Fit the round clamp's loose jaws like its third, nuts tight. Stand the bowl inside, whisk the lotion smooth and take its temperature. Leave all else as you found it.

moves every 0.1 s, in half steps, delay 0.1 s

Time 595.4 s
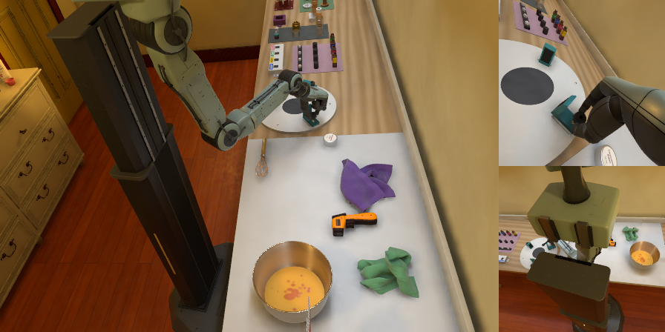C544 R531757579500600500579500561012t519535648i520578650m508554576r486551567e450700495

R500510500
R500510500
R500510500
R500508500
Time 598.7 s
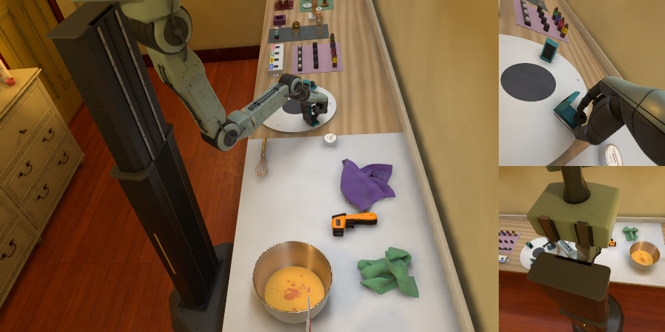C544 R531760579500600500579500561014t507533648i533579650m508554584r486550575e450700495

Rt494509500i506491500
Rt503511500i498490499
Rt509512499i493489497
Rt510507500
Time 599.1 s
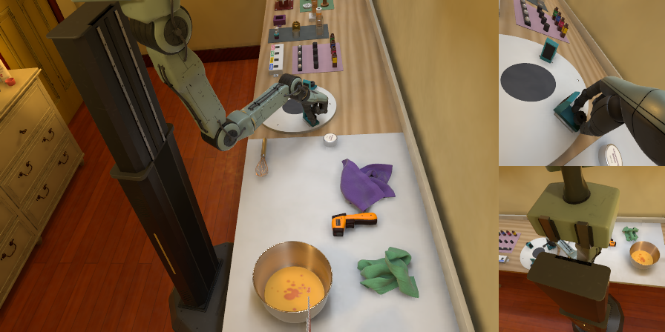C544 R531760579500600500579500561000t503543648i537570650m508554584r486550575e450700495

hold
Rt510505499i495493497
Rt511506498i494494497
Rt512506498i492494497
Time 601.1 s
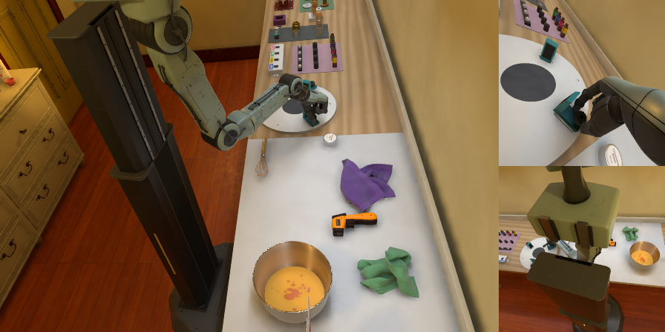C544 R531760579500600500579500561000t503543648i537570650m508554584r486550575e450700495

Rt510505500i495493498
Rt511505499i494494497
Rt511506499i493493497
Rt512506498i492493497
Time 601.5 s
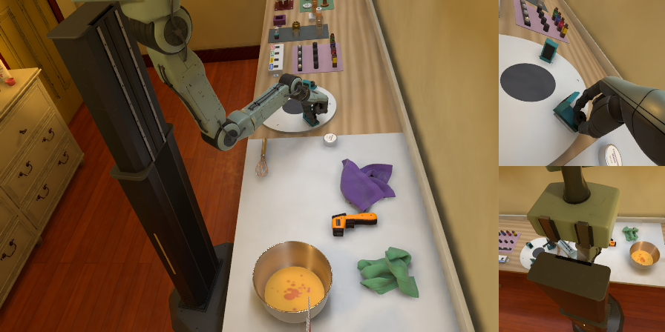C544 R531760579500600500579500561006t508539649i532574650m508554584r486550575e450700495

Rt513507498i492492497
Rt513509497i493491497
Rt512510497i495490497
Ri497490497
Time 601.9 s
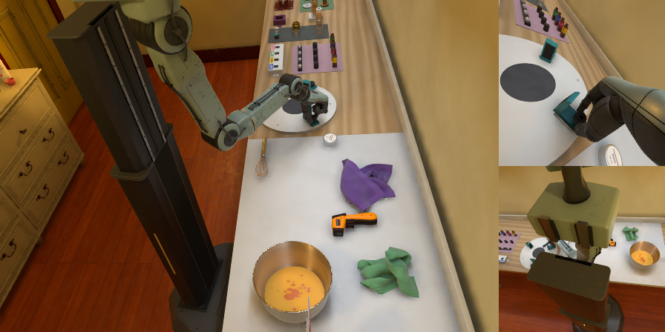C544 R531760579500600500579500561011t516535649i523577650m508554584r486550575e450700495

Rt503498499i497502499
Rt501496499i499505499
Rt500496500i501504500
Rt494498500i507502500
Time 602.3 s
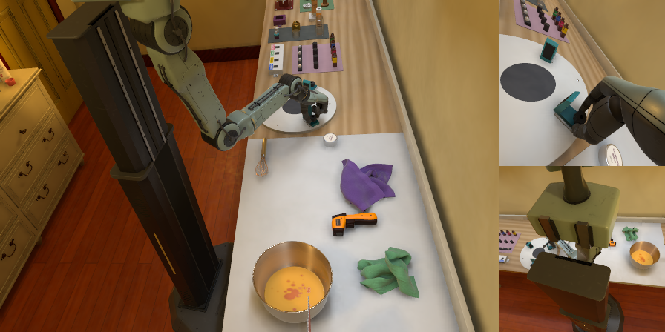C544 R531760579500600500579500561017t519532648i521582650m508554584r486550575e450700495

Rt487502500i513497500
Rt483508500i516493500
Rt487510500i512491500
Rt496510500i504491500
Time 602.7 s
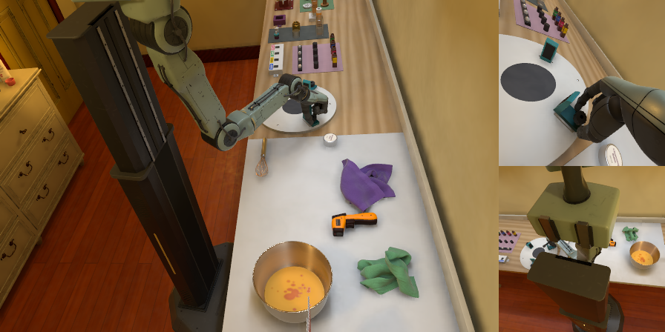C544 R531760579500600500579500561009t502537648i538576650m508554584r486550575e450700495

Rt504511499i496489498
Rt509511499i493488497
Rt510506500i494492498
hold
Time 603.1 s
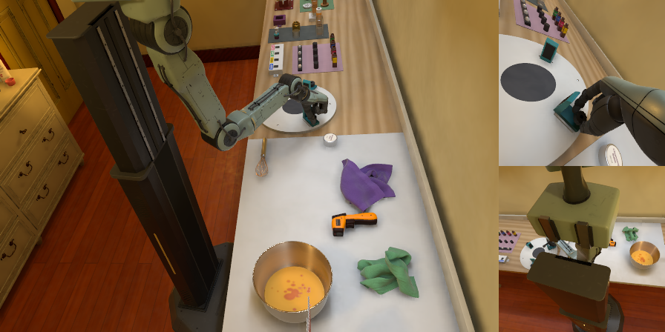C544 R531760579500600500579500561001t504542649i536571650m508554584r486550575e450700495

Rt510505499i494493497
Rt511506498i494493496
Rt512506497i493493496
Rt513507497i493493496
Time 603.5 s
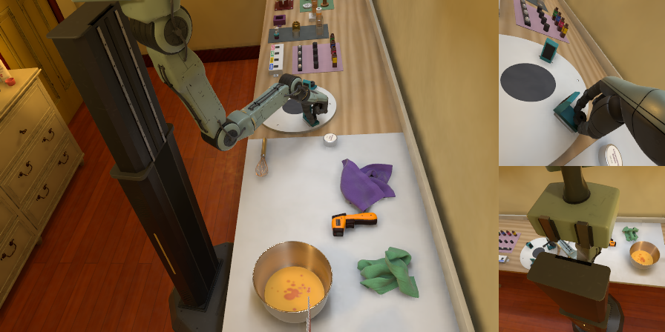C544 R531760579500600500579500561006t508538648i532574650m508554584r486550575e450700495

Rt513508497i493492497
Rt512510497i494491497
Ri495490497
Rt503499500i496501500
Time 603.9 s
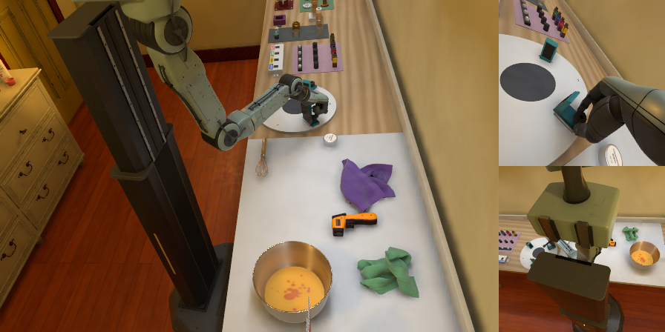C544 R531761579500600500579500561012t518535648i522578650m508554584r486550575e450700495

Rt501496500i498503500
Rt501496500i500504500
Rt497497500i504503500
Rt490501500i511499500
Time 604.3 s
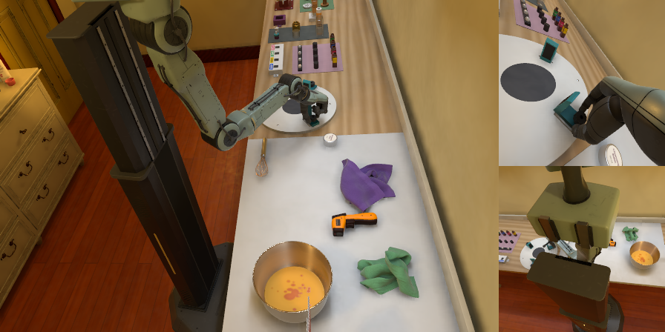C544 R531760579500600500579500561018t517531648i523582650m508554584r486550575e450700495

Rt483506500i515494500
Rt484509500i514491500
Rt492509499i508491499
Rt502510499i500491498
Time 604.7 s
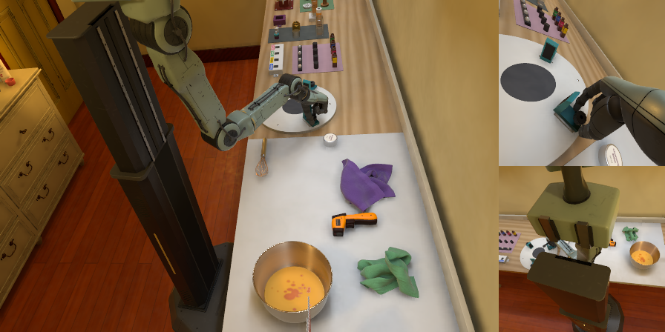C544 R531760579500600500579500561006t500538648i539573650m508554584r486550575e450700495

Rt508511499i494489497
Rt509511499i493490497
Rt510506500i495493498
Ri495493498
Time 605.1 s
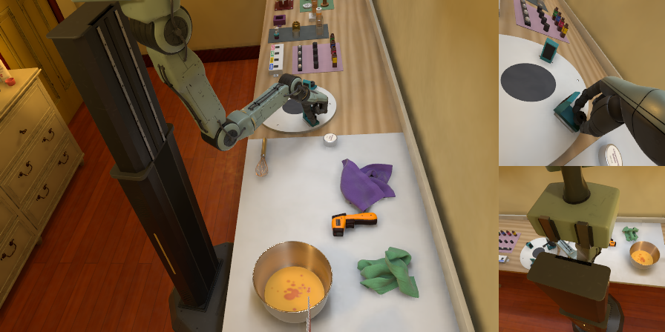C544 R531760579500600500579500561001t503542648i536570649m508554584r486550575e450700495

Rt511505499i494494498
Rt512506498i493494497
Rt512506498i492493497
Rt513508497i493492496
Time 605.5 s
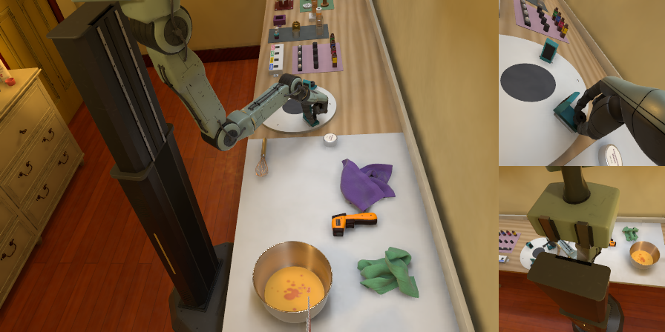C544 R531760579500600500579500561008t510538649i530575650m508554584r486550575e450700495

Rt512509497i493491497
Rt511511497i495490497
hold
Rt502498500i498502500
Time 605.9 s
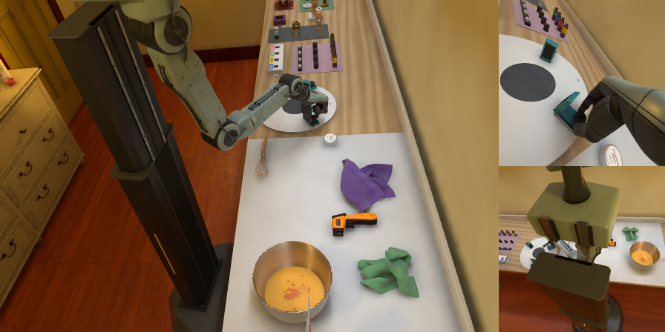C544 R531760579500600500579500561012t519535649i521578650m508554584r486550575e450700495

Rt500495500i499505500
Rt498496499i502504499
Rt492499499i508501499
Rt486504500i514496500
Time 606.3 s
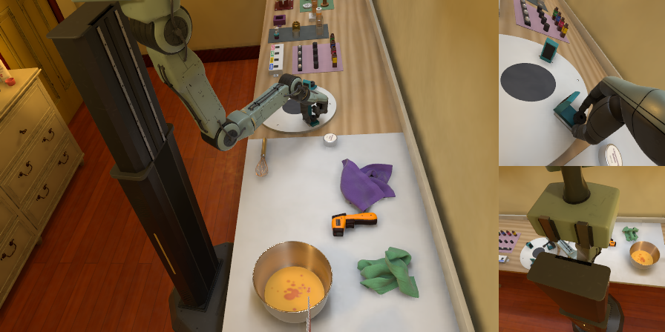C544 R531760579500600500579500561018t516531648i524582649m508554584r486550575e450700495

Rt483508500i515492500
Rt489509500i511491500
Rt498510499i503491499
Rt506511499i496490498
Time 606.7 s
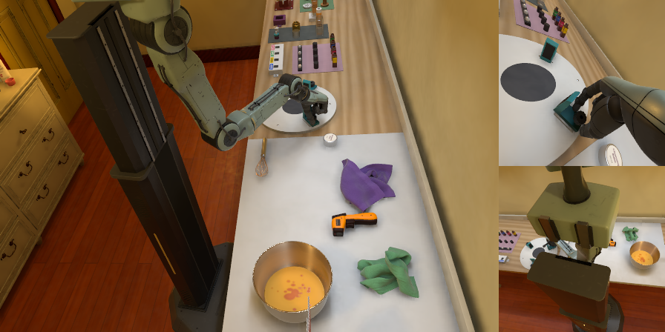C544 R531760579500600500579500561003t501540648i539572649m508554584r486550575e450700495

Rt509511499i493489497
Rt509506500i494492498
Rt510505500i495493498
Rt511505499i495494497
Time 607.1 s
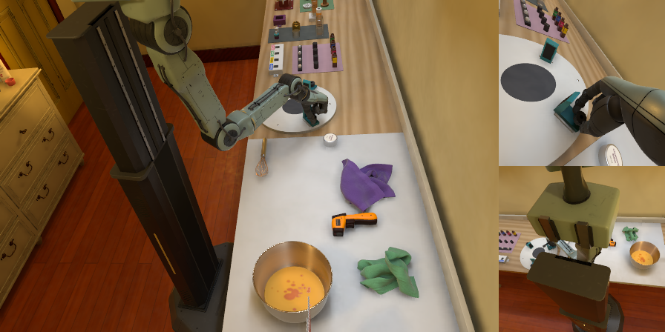C544 R531760579500600500579500561001t504542648i535571650m508554584r486550575e450700495

Rt511506498i493493497
Rt512506498i493493497
Rt512507498i492493497
Rt512509497i493492497
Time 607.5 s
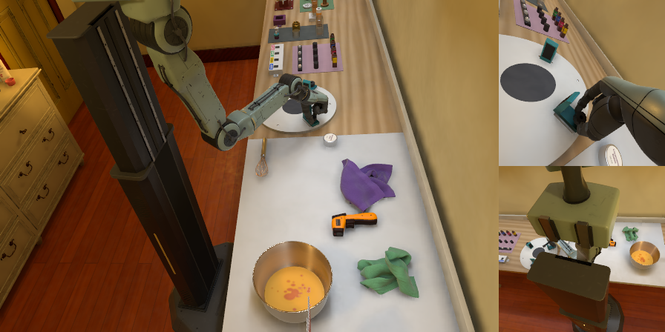C544 R531760579500600500579500561010t512536649i527576650m508554584r486550575e450700495

Rt512510497i494491497
hold
Rt504499500i497501500
Rt502496500i499504500
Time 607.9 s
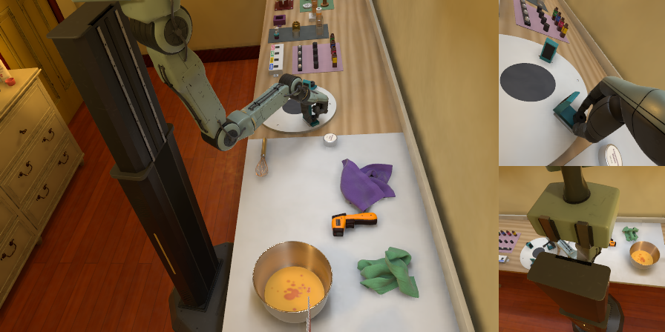C544 R531760579500600500579500561013t519534649i521578650m508554584r486550575e450700495

Rt500496500i500504500
Rt495498500i505502500
Rt487502500i511498500
Rt483507500i515494500
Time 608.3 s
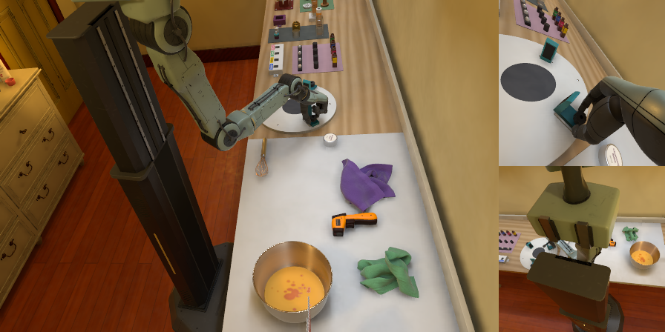C544 R531760579500600500579500561017t513531649i527581650m508554584r486550575e450700495

Rt485509499i513492499
Rt494509499i506491499
Rt504510499i499490498
Rt509511499i494488497
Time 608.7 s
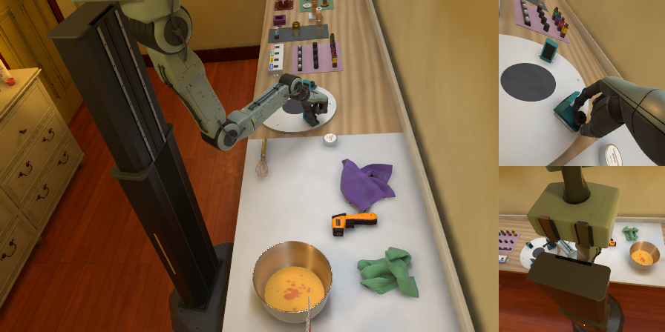C544 R531760579500600500579500561001t502542648i538571649m508554584r486550575e450700495

Rt510507500i494492498
Rt510506500
Rt510505500i494493498
Rt511506498i494493497
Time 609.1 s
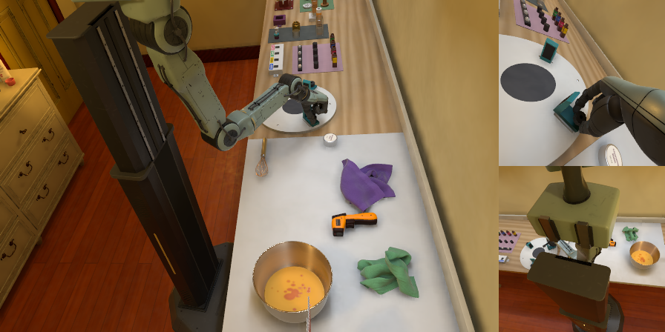C544 R531760579500600500579500561002t505541649i535572650m508554584r486550575e450700495

Rt511506498i493493497
Rt513507497i493493496
Rt513508497i493492496
Rt512510497i493491497
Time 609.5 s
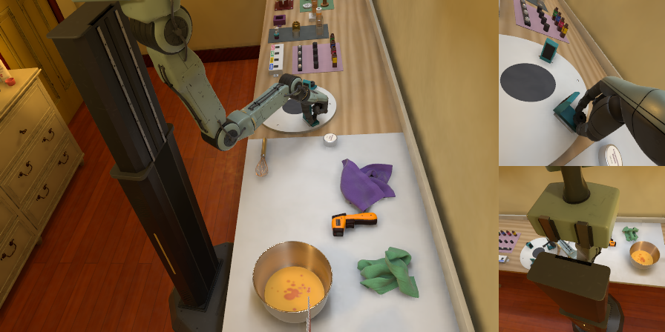C544 R531760579500600500579500561010t513536648i527577650m508554584r486550575e450700495

Rt510511497
Rt504499500i496500500
Rt502497500i499503500
Rt501495500i499504500
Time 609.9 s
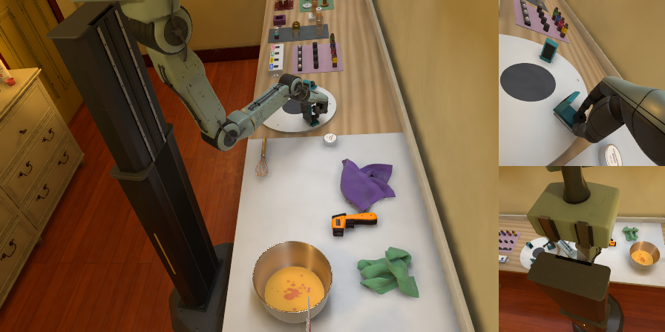C544 R531760579500600500579500561014t519533649i521580650m508554584r486550575e450700495

Rt498497500i503503500
Rt491500500i509500500
Rt485505500i515495500
Rt483509500i515491500
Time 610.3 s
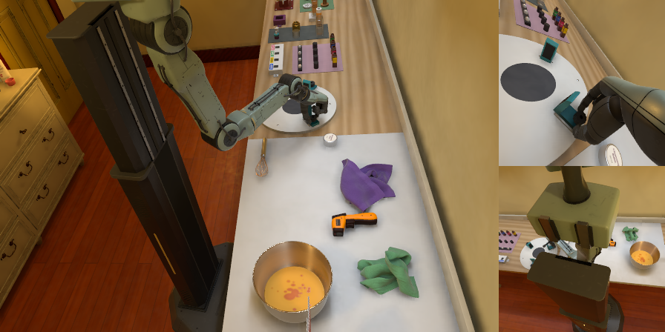C544 R531760579500600500579500561016t510532649i530581650m508554584r486550575e450700495

Rt490509499i509491499
Rt500510499i501491498
Rt507511499i495489498
Rt509511499i493489497
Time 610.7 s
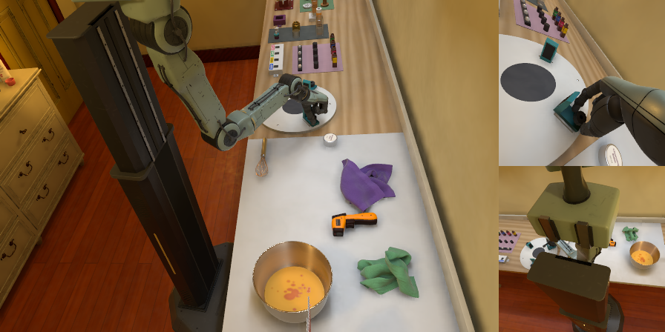C544 R531760579500600500579500561000t503543648i538570649m508554584r486550575e450700495

Rt509506500i494493498
Rt510506500
Rt511505499i495494497
Rt512506498i494493497
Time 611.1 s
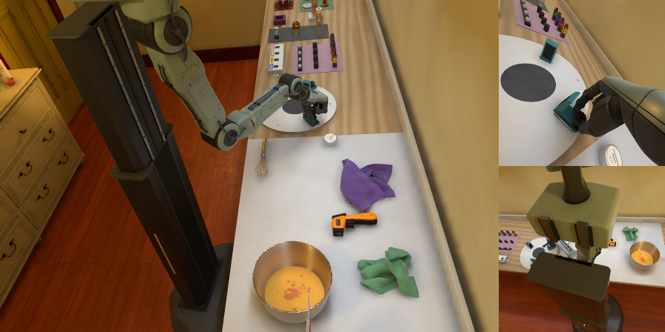C544 R531760579500600500579500561003t505541649i534572650m508554584r486550575e450700495

Rt512506498i492493497
Rt512507497i492492497
Rt512509497i493491497
Rt511510497i495490497
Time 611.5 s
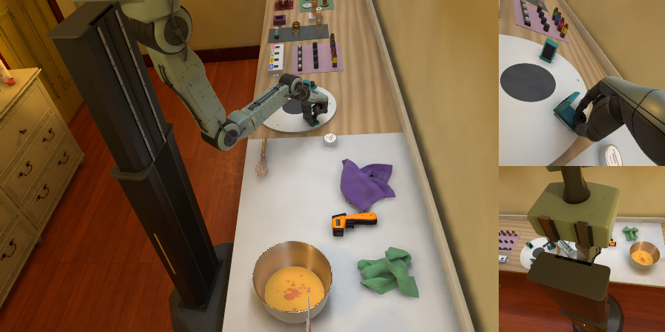C544 R531760579500600500579500561011t514535648i525577650m508554584r486550575e450700495

Rt509511497i497490497
Rt503499499i497502499
Rt501496499i499505499
Rt499496500i501504500
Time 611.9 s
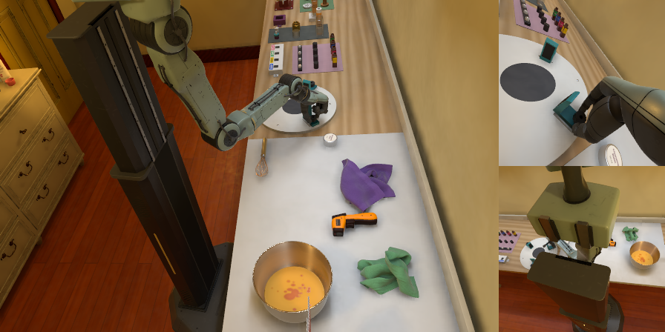C544 R531760579500600500579500561016t519532648i521581649m508554584r486550575e450700495

Rt494498500i507502500
Rt487502500i513497500
Rt483508500i516493500
Rt487510500i512491500
